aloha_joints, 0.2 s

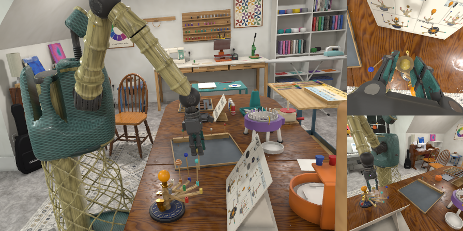R joints 166 32 -33 122 -37 -27 22, 499 -602 1028, 9 -5 -99, -52 -86 -1, 39. Torso joints 678. Base. Camera 132 -1646 1560, 24 92 -32, 96 -27 -8
[2.904, 0.552, -0.572, 2.124, -0.638, -0.479, 0.376, 0.35, 0.678, 0.000, 0.000, 0.000]

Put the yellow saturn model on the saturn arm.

[2.811, 0.585, -0.580, 2.108, -0.666, -0.391, 0.388, 0.00, 0.678, 0.000, 0.000, 0.000]
